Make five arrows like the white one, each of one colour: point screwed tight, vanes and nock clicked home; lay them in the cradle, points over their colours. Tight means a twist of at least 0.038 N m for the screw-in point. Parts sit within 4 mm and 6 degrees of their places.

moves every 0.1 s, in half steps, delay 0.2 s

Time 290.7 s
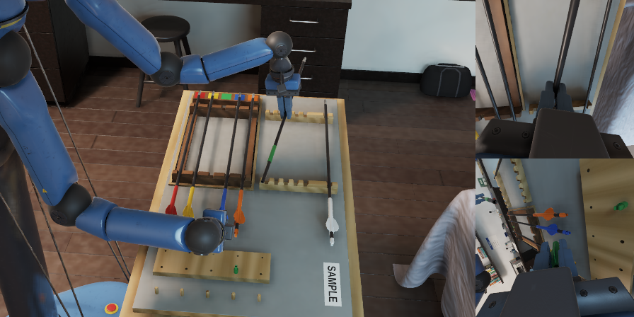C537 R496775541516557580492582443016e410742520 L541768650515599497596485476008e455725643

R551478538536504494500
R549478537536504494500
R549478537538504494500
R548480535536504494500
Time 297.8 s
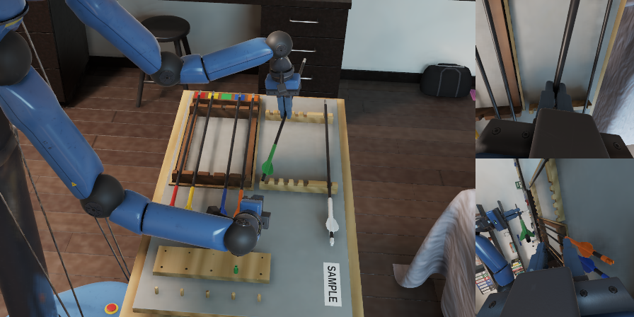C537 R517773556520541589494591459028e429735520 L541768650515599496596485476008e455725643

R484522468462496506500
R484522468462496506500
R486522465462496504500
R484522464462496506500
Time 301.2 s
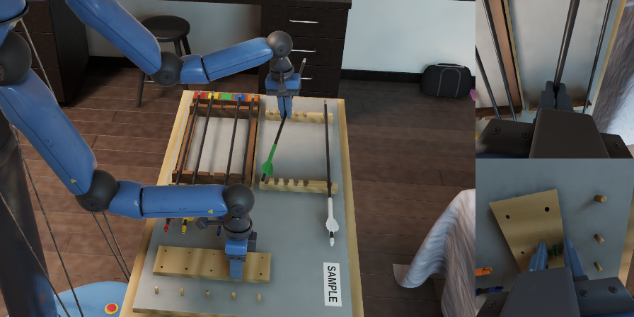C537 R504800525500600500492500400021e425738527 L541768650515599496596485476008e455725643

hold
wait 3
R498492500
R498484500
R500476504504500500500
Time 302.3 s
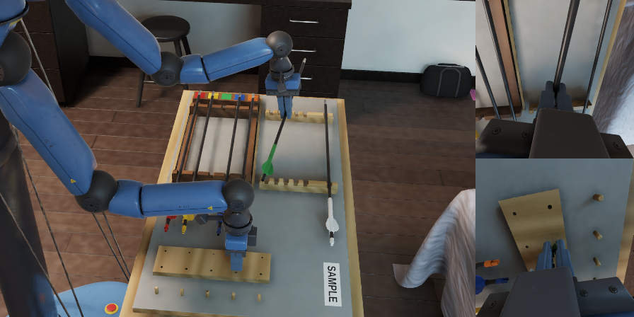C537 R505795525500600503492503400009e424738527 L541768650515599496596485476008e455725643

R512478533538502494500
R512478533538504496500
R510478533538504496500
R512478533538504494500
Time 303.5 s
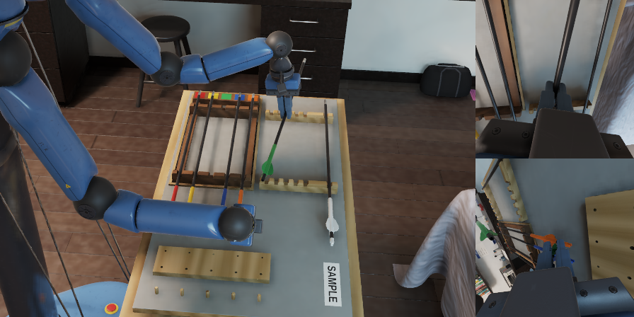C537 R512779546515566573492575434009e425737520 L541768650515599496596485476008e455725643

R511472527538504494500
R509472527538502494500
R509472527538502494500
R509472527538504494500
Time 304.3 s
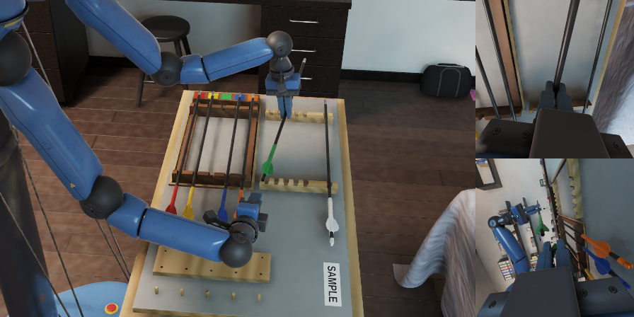C537 R517767559523514596498599486009e429735519 L541768650515599496596485476008e455725643

R504494520
R501498512502500500500
hold
hold
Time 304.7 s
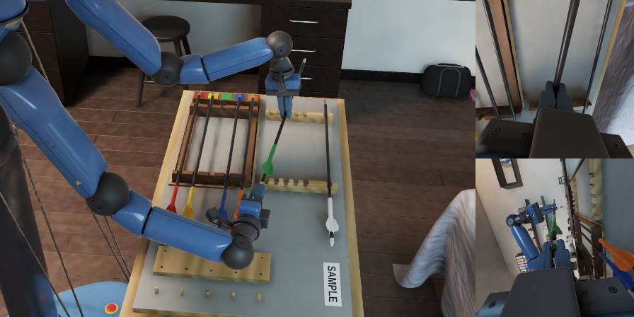C537 R519765563524500597500600500009e432734520 L541768650515599496596485476008e455725643

R500500500
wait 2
R500500502
R503498506
R503498508
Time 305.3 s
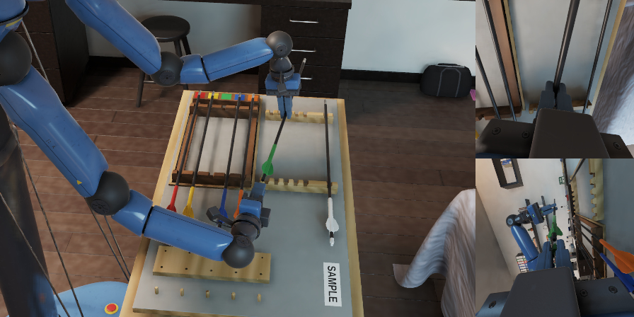C537 R519765564524500597500600500009e432733520 L541768650515599496596485476008e455725643

R503498510498500500500
R503498508
R501498506
R501498506
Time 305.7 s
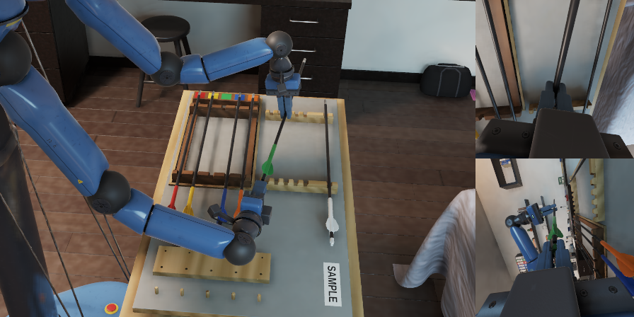C537 R520764566524501597500600499009e433733521 L541768650515599496596485476008e455725643

R501500508
R504500514
R504500518
R505500522
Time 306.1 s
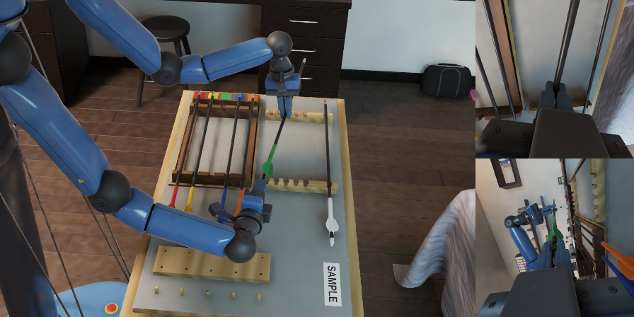C537 R520764568524501597500600499009e433733521 L541768650515599496596485476008e455725643

R505498524
R505498522
R502498520
R502498514
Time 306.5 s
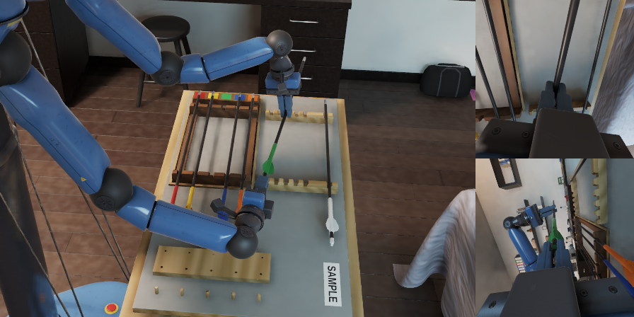C537 R521764571524501597500600499009e434733523 L542768652515599497596485476008e455725643

R499498506
R496498496
R495498489
R497498488
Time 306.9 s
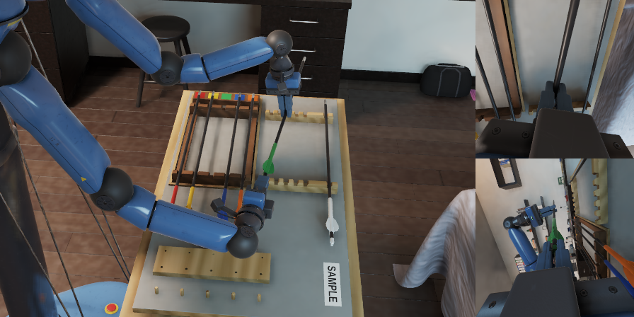C537 R521764571524501597500600499009e434733523 L541768651515599497596485476008e455725643

R497500490
hold
hold
hold
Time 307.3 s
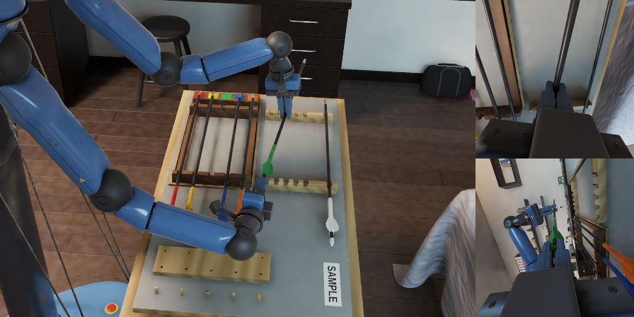C537 R521764569524501597500600499009e433733522 L541768650515599496596485476008e455725643

R499500494500500500517
hold
hold
hold
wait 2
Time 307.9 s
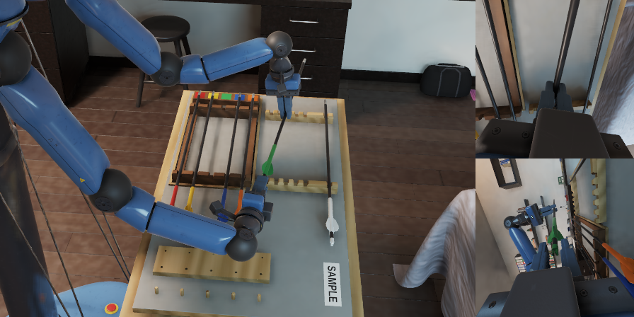C537 R521764569524501597500600499026e434733522 L541768650515599496596485476008e455725643

R497498494
R494498485
R492498467500500500540 L498500498
R487494443500500500540 L494500499
R481488422500500500540 L475506495500498500500
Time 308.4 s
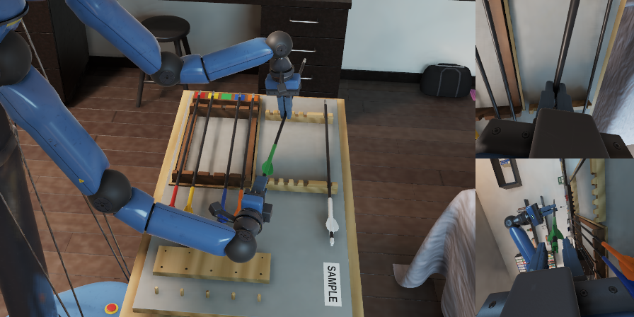C537 R520764567524501597500600499026e433733521 L541768650515599496596485476008e455725643

R477482408500500500540 L448518490500496500500
R478480412500500498540 L426528485502494500500
R479482428500500500528 L409532482502492500500
R486486451 L401536481500492500500
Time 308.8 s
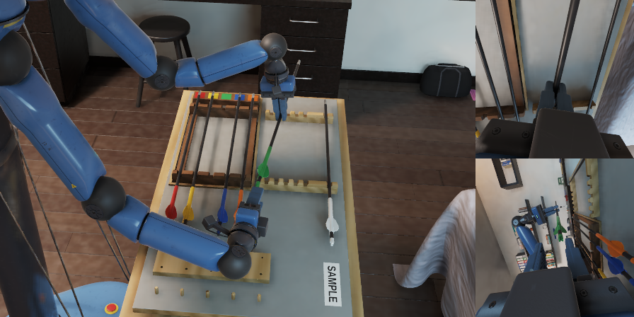C537 R516762551524501597499600499042e430734516 L536770649515599496596485478008e449729642

R493494479 L399538480498492502500
R499498494 L399538482500490502500
L401538481500490500500
L407540481500492500500
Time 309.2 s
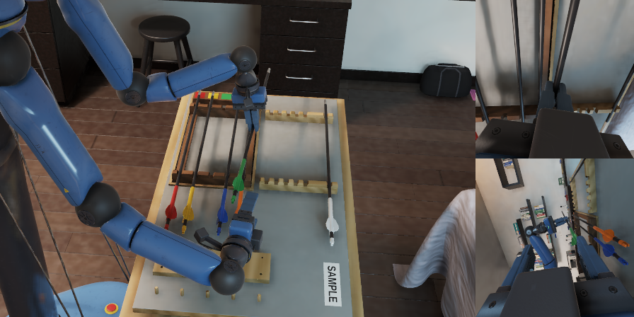C537 R513759539524501597499600499070e429734512 L514778645515599498597485484008e429740639

L416542484500494502500
L436544487500496500500
L463546492500496500500
L486544498
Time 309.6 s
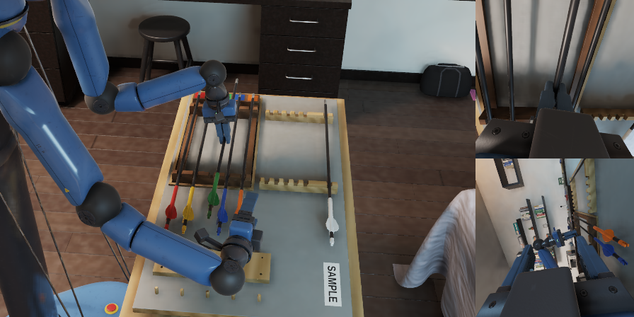C537 R513759539524501597499600499070e429734511 L496786642515599499598485490008e407745637

L496536500
L500524500
L500512500
R498498500 L500506500500500500511
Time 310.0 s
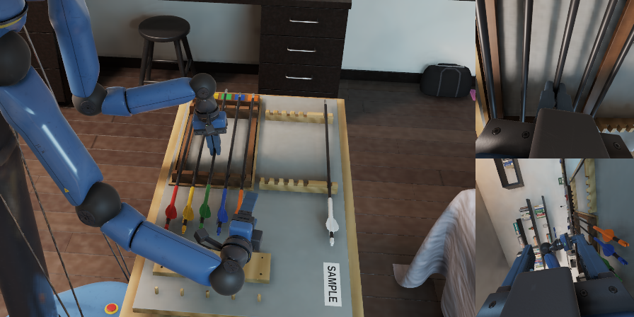C537 R513759539524501597499600499070e429734511 L489796641515599500599485492008e400745636

hold
hold
hold
hold
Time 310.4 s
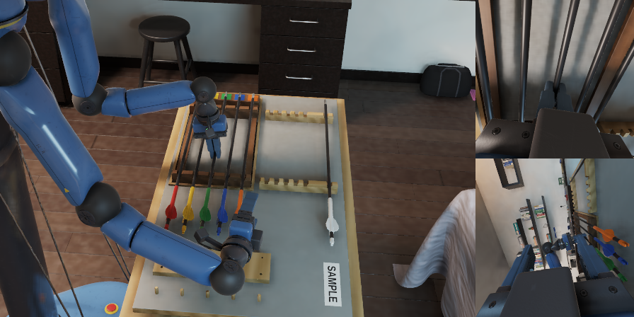C537 R513759539524501597499600499070e429734512 L489798641515599499599485492008e400745636

hold
hold
hold
L498488500
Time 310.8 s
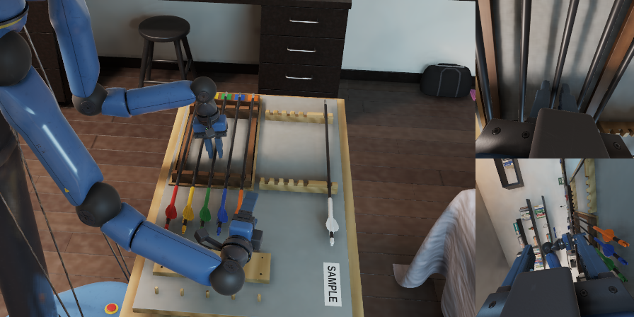C537 R513759539524501597499600499070e429734512 L489798641515599499599485492019e400745636

L496474500500500500540
L494454501500500500540
L492436501500500500540
L494420501500500500540
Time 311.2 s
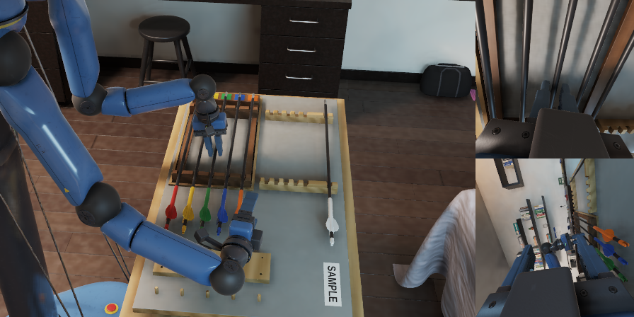C537 R513759539524501597499600499070e429734512 L489795641515599500599485492019e400745636

L498412500500500500530
L500424500
L500444500
L500468500
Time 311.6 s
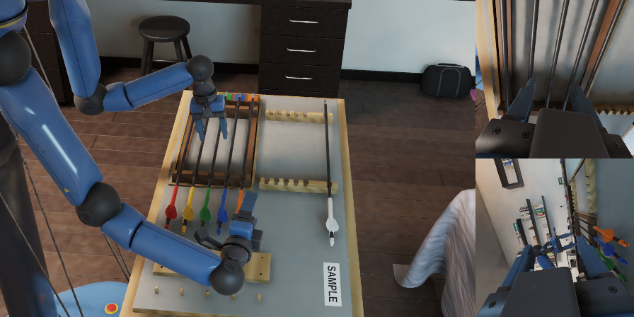C537 R513759539524501597499600499070e429734512 L487779641516599500598484492061e402745636

hold
L500498500
hold
hold
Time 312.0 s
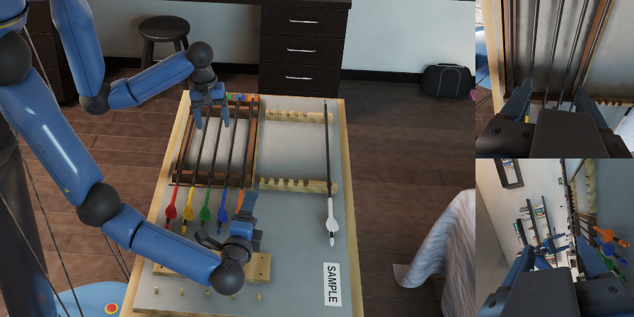C537 R513759539524501597499600499070e429734512 L487771641515599500598485492070e405745636

hold
hold
hold
hold
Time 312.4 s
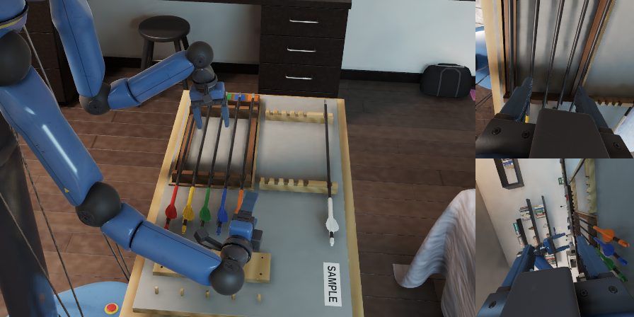C537 R513759539524501597499600499070e429734512 L487771641515599500599485492070e405745636

hold
hold
hold
hold
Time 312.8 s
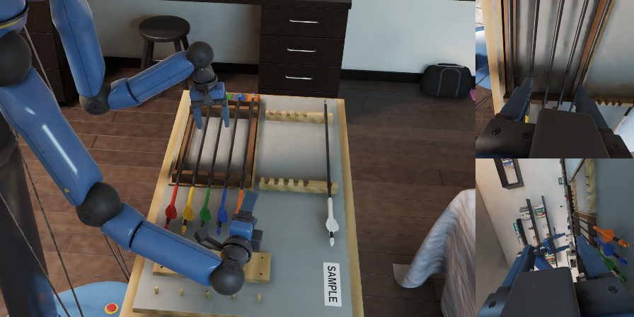C537 R513759539524501597499600499070e429734512 L487771641515599500599485492070e405745636

done
